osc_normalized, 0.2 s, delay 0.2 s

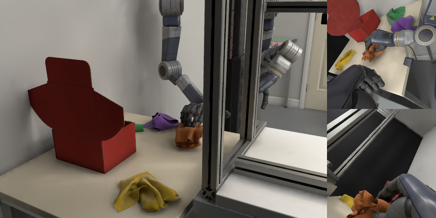R 435 71 72, 90 13 -41, 40 6 91, 13, tips 15 31 125, 21 59 126, 4 59 126, -12 53 122, -27 55 110. L 249 246 117, 0 0 -100, -71 71 0, 50, tips 15 -15 124, 21 -79 126, 4 -80 126, -12 -80 122, -27 -82 110. Base. Camera 1452 559 549, -81 -49 -34, -51 86 -3

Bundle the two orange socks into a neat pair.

[-0.049, 0.010, -0.014, 0.000, 0.000, 0.000, 0.99, 0.000, 0.000, 0.000, 0.000, 0.000, 0.000, 0.000, 0.000, 0.000, 0.000, 0.000, 0.000, 0.000, 0.000, 0.000, 0.000, 0.000, 0.000, 0.000, 0.000, 0.000, -0.03, 0.000, 0.000, 0.000, 0.000, 0.000, 0.000, 0.000, 0.000, 0.000, 0.000, 0.000, 0.000, 0.000, 0.000, 0.000, 0.000, 0.000, 0.000]
